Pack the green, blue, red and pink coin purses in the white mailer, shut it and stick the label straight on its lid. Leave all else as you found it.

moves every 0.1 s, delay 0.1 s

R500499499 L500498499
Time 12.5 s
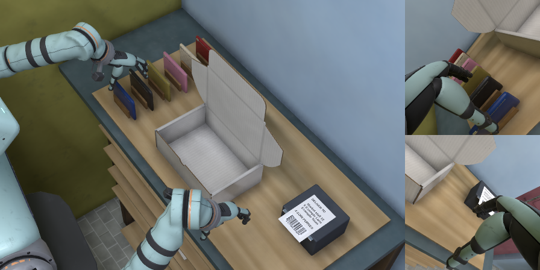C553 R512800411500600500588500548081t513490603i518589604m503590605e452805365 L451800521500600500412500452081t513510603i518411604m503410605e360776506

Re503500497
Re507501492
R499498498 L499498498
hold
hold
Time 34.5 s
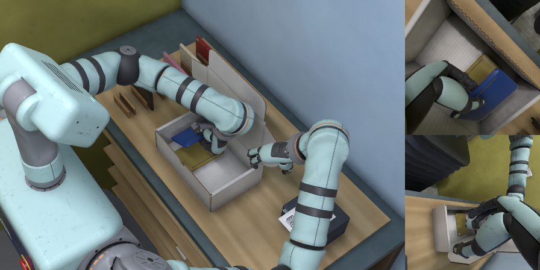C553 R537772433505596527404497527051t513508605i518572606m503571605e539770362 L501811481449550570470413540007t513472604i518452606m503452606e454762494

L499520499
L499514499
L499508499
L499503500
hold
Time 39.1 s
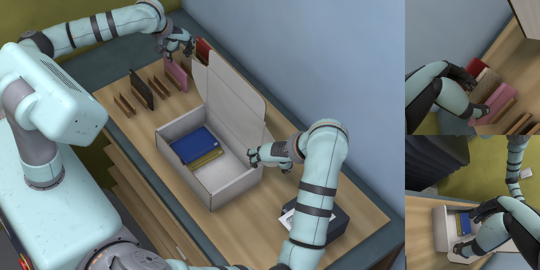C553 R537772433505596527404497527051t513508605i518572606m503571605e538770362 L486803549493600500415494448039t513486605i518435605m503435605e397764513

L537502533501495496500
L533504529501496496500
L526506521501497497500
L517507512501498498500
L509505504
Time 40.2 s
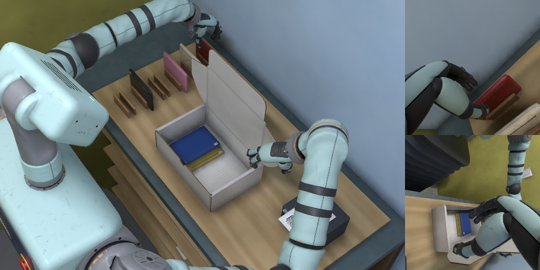C553 R537772433505596527404497527051t513508605i518572606m503571605e539770362 L504807567500600500419500442039t513486605i518435605m503435605e425763511

L501508498500499500500t500493500i500504500m500505500
L501512499i500504500
L501514499t500494500i500504500m500505500
L501512498t500495500i500504500m500505500
L500508499501499500500t500495500i500504500m500505500
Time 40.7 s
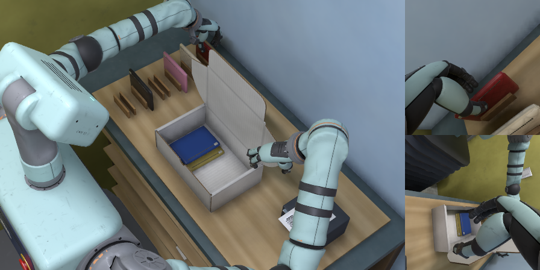C553 R537772433505596527404497527051t513508605i518572606m503571605e539770362 L505813567500600500419500441028t513480605i518439605m503440605e428765509

L499503499t500495500i500504500m500505500
L499500498t500496500i500504500m500505500
Lt499495500i500504500m500505500
L499496498t499495500i500504500m500505500
L499489498t500495500i500504500m500505500
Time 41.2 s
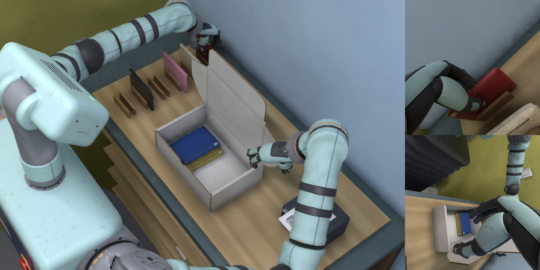C553 R537772433505596527404497527051t513508605i518572606m503571605e539770362 L505816567500600500420500440015t513473605i518445605m503448605e428766509

L499480499t500499500i500504501m500501500
L500468499t500500499i500504500
L498460498i500505500m500500499
L493460493500501500500t500496499i500502499m500502499
L487465487500502501500t501490498i499504499m500504499
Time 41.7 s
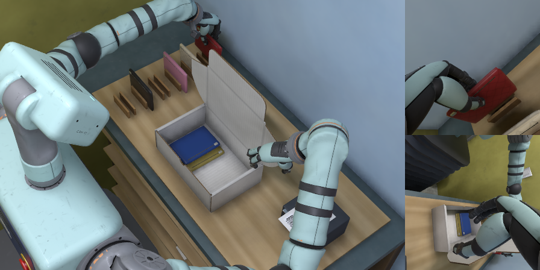C553 R537772433505596527404497527051t513508605i518572606m503571605e539770362 L505802567500600501420500440011t512473605i518451606m503449605e424761512

L477476479500504503500t502485496i499506498m500505499
L468486471500505505500t502483495i499509497m501505498
L462492465500506505500m501506497
L459495462500507506500t501485495i500510496
L458497461500507506500
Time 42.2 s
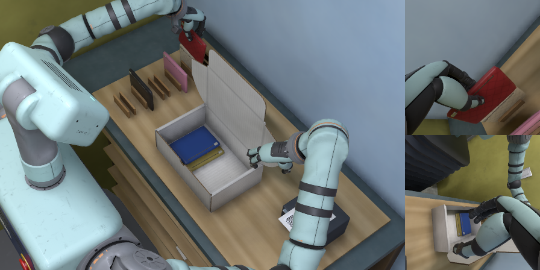C553 R537772433505596527404497527051t513508605i518572606m503571605e539770362 L492793555495600502416497446007t513470605i517450606m504450606e407762515

L459497462500507506500
L463497462499508507500
L470497463499509508500
L483498466500511509500
L496499469501512511500
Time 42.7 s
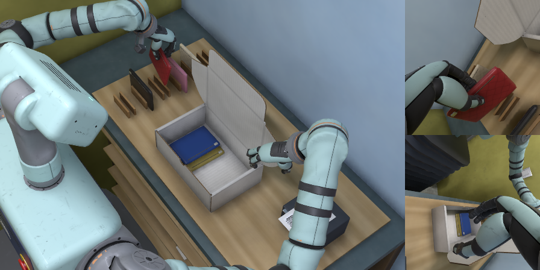C553 R537771433505596527404497527051t513508605i518572606m503571605e538770362 L471792533482598506409486461007t513470605i518451605m504450605e385755515

L505499471501514512500
L510499472501515512500e527503504
L511499472501515512500
L511499471502515512500
R499498498 L510498471502515512500
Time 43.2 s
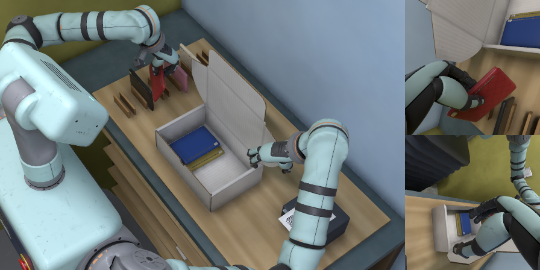C553 R537772433505596527404497527051t513508605i518572606m503571605e538770362 L474792518464592516407466485007t513470605i518451605m504450605e398754517

L510498471501515512500
L511499472501514512500
L511500473502514512500
L512501473502515512500
L513503475501515512500
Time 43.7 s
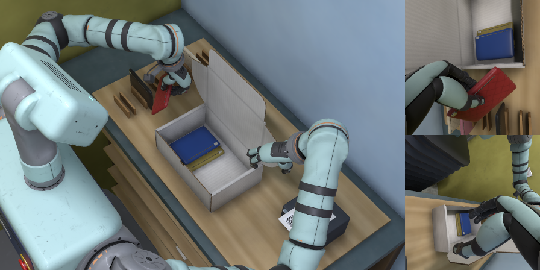C553 R537771433505596527404497527051t513508605i518572606m503571605e539770362 L479792505451582530415447506007t513470605i518451605m504450605e412752517

L515505477501515512500
L517507479502515512500e538505488
L517508480502515511500e537506485
L517508480502514511500e535505484
L517508480502514512500
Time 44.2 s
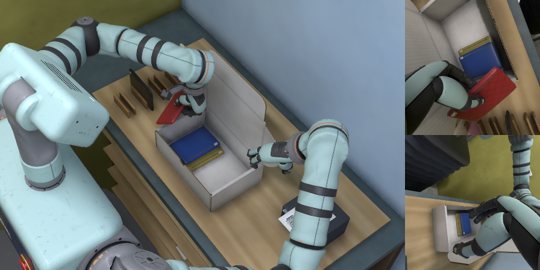C553 R537772433505596527404497527051t513508605i518572606m503571605e539770362 L488795494445568548435429526007t513470605i518451605m504450605e432753512

L517509480502515512500
L517508480502515511500
L515508481501514510500
L512507484501512509500
L509505488501509507500e519497484
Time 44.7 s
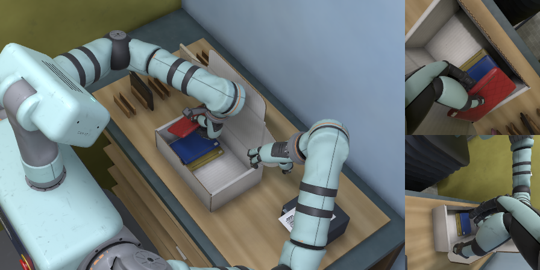C553 R538771432505596527404497527051t513508605i518572606m503571605e539770362 L498801483447553566464415539007t513470605i518451605m504450605e453754499

L505501493501505503500
L500499498
hold
hold
hold
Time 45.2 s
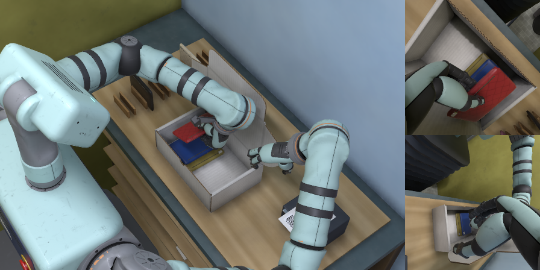C553 R537771432505596527404497527051t513508605i518572606m503571605e539770362 L501802481449550570470413540007t513470605i518451605m504450605e455753497

hold
L499499500
hold
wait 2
L499508499
L499519498499501500500
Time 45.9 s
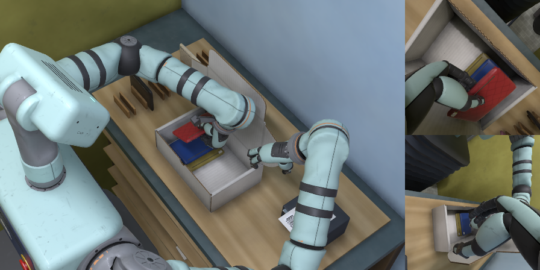C553 R537771432505596527404497527051t513508605i518572606m503571605e539770362 L501802481449550570470413540007t513470605i518451605m504450605e455753497

L499525498
L499525498
L499519499
L499511499
L499505499
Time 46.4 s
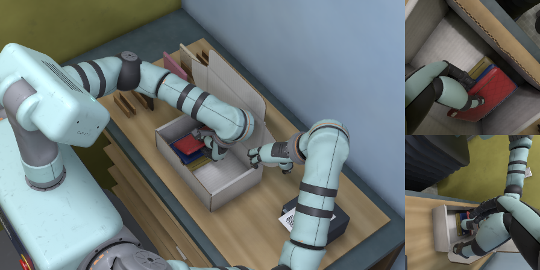C553 R538771433505596527404497527051t513508605i518572606m503571605e539770362 L501815481449550570471414541007t513470605i518451605m504450605e454762494

hold
hold
hold
L499499500t500492498i499504499m500504499
L499500499t499500500i500501500m500501500
L500501498t500501500i500499500m500499500
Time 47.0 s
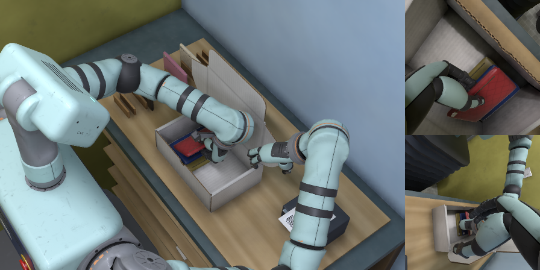C553 R537771432505596527404497527051t513508605i518572606m503571605e539770362 L501816480449550570470414541008t513471605i518450606m504450606e454764493

L501502497t500501500i500498500m500498500
L502502495t500501500i500497500m500497500
L503502493t500502500i500497500m500497500
L505501491497500498500t500508499i500492499m500492499
L506499490495500496500t500513499i500488499m500488499
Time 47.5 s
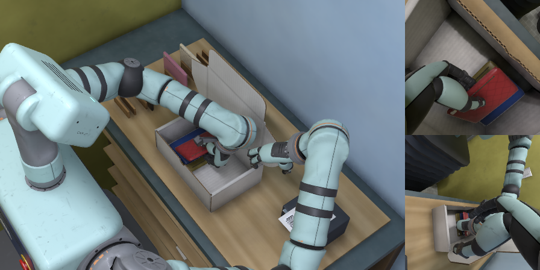C553 R537771432505596527404497527051t513508605i518572606m503571605e539770362 L503818478450551570470414541014t513473605i518447606m504447606e456765491

L505496491495498495500t500512499i500488500m500489500e498506498
L503492493495496494500
L499486498497493493500i500497500m500497500
L496480503500489492500i500501500
L493477507502485492500
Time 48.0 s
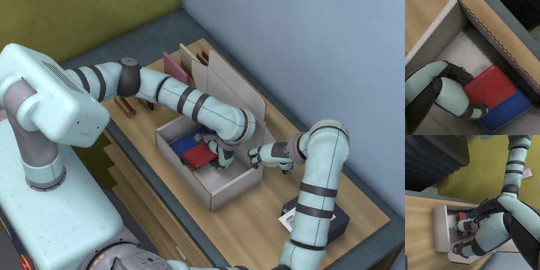C553 R538771432505596527404497527051t513508605i518572606m503571605e539770362 L505813475450562560455422543039t513486604i518435605m504434605e453764494

L490477509502484492500
L487479512501484492500
L485483516500485491500
L482487519499485490500
L480490521498485490500e467501520
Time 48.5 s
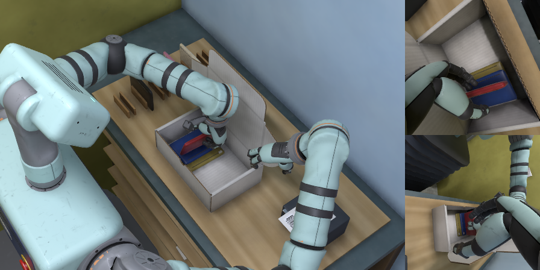C553 R538771432505596527404497527051t513508605i518572606m503571605e539770362 L499804481446569547434430527039t513486604i518436605m504434605e446758503

L479491522498486489500m500501500
L478492521499486489500
L478492521499486489500
L479491521498486489500
L479491521498486489500
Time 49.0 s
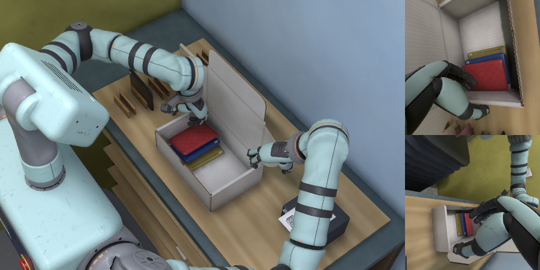C553 R537771433505596527404497527051t513508605i518572606m503571605e539770362 L486800493453583529414449507038t513486604i518436605m504435605e421757514

L480492522498486489500e461500507
L481494526498486489500e460501504
L482497529498486490500e461500502
L484499534498486490500e463500500
L487501537499485489500
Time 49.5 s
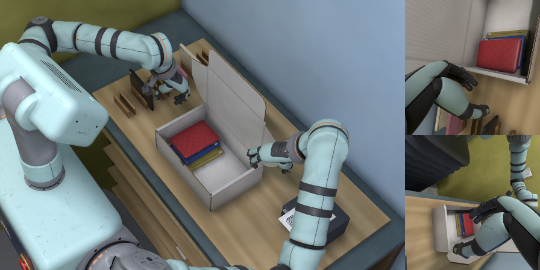C553 R537771433505596527404497527051t513508605i518572606m503571605e539770362 L477799508465593514407468484038t513486604i518436605m504435605e399756517

L488502538499485489500
L488502539499486489500
L490503539499487488500
L494503539499486488500
L502504540499486489500
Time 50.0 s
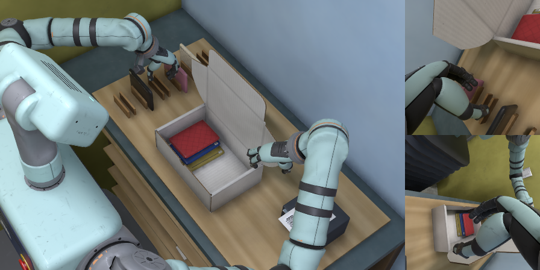C553 R537771433505596527404497527051t513508605i518572606m503571605e539770362 L472801528482598505409485462038t513486604i518436605m504435605e386756515

L511505540499487490500
L518508536499489491500
L520509531499491493500
L515509521500494495500
L508509510500496497500
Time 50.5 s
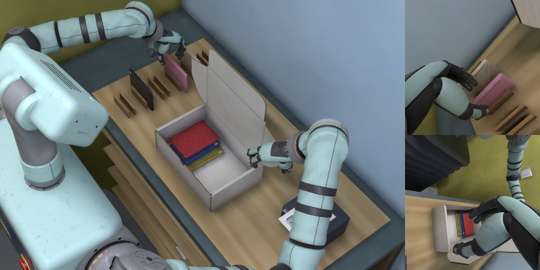C553 R537772433505596527404497527051t513508605i518572606m503571605e539770362 L480806549498600499418498443038t513486604i518436605m504435605e391763513

L504504503501498498500
L501500499
hold
hold
hold
hold
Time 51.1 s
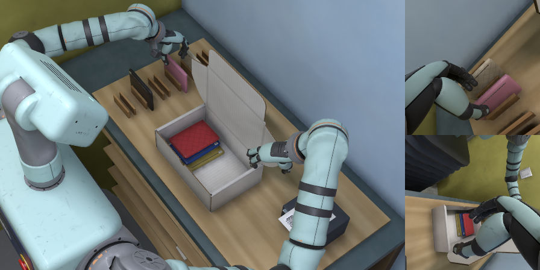C553 R537771433505596527404497527051t513508605i518572606m503571605e539770362 L481807550500600500419500441038t513486604i518436605m504435605e392765513

L501498498
hold
hold
hold
L500503498t500495500i500505500m500505500
L499508498
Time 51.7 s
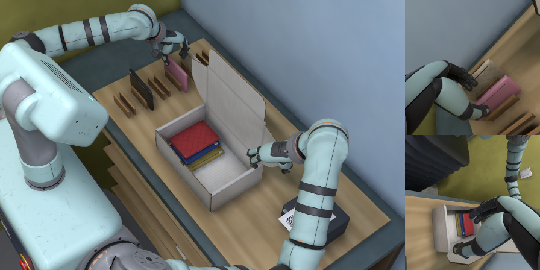C553 R537771433505596527404497527051t513508605i518572606m503571605e539770362 L481808550500600500419500441038t513486604i518436605m504435605e392765513

L499512499i500505500m500505500
L499514499500501500500t500496500i500505500m500505500
L499513498t500496500i500505500m500505500
L500509499i500505500m500505500
L500503499t500496500i500505500m500505500
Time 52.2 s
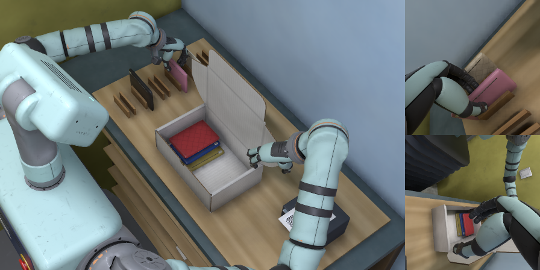C553 R537771433505596527404497527051t513508605i518572606m503571605e539770362 L481815550500600500418500442024t513480604i518444605m504443605e393768511

Lt500496500i500505500m500505500
Lt500496500i500505500m500505500
L499497499t500496500i500505500m500505500
L499491499t500496500i500506500m500505500
L500483499t500496500i500506500m500505500
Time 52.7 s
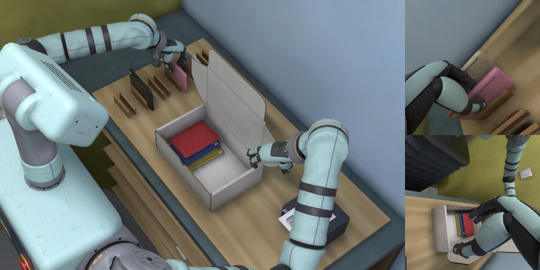C553 R537771433505596527404497527051t513508605i518572606m503571605e539770362 L481816550500600500418500442012t513475604i518451606m504451605e392768511

L500471499t499500500i500502500m500505500
L499462498t500496499i499503499m500501499
L496460494500501501500t501490497i499506497m500502498e497484505
L492463489501503503500t501485495i499509496
L484472480501507506500t501484495i499509496m500504498
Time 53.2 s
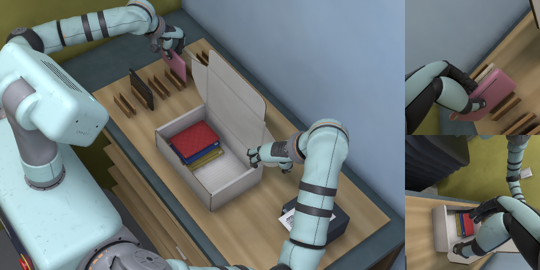C553 R537771433505596527404497527051t513508605i518572606m503571605e539770362 L481801549499600500418500443009t513475605i518453606m504453605e391761514

L478481472501511508500
L477488467501513510500t502486496m500505498
L480493464501514512500
L490496465502515513500i500510496
L501498469502515513500
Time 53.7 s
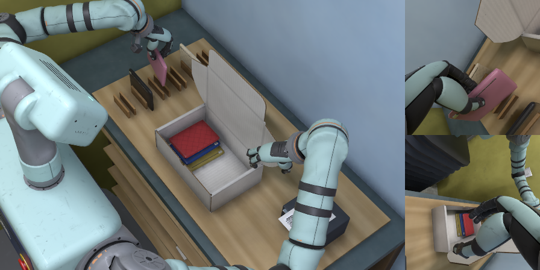C553 R537771433505596527404497527051t513508605i518572606m503571605e538770362 L470792535484599505409488459008t513473604i517453605m504453605e383751515

L508499471501515512500
L510499471501515512500
L511498471502515512500
L510498472502514512500
L510499472502514512500
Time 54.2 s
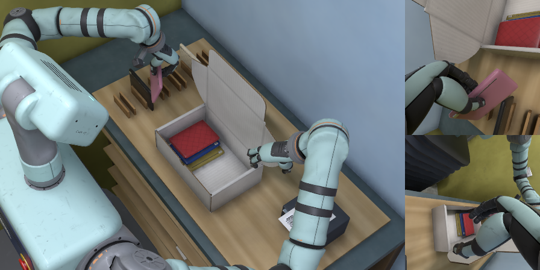C553 R537772433505596527404497527051t513508605i518572606m503571605e538770362 L473791519465592516407467485008t513473604i519454605m503453605e394750518

L511499471502515512500
L511499471501515512500
L511499473501514511500
L512501474502514511500e536503495
L513503475502515512500
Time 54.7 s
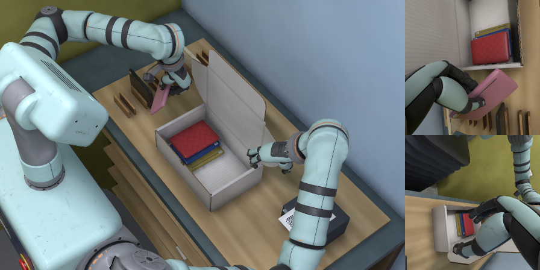C553 R537771433505596527404497527051t513508605i518572606m503571605e538770362 L479791505451582530416447508008t513473604i519454605m503453605e412749518

L515506477502515512500
L516507479502514511500
L516508480502514511500
L516508480502515512500
L517508480502515512500
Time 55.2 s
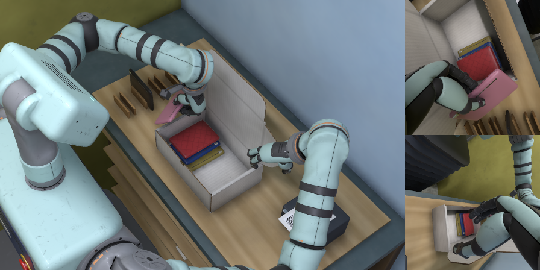C553 R537771433505596527404497527051t513508605i518572606m503571605e539770362 L488796493445567550438427528008t513473604i519454605m503453605e436750511

L517509480502514511500
L516509480501514511500e531508478
L515508481501514510500e528508477
L512506484502512509500e523506479
L509504488502509507500
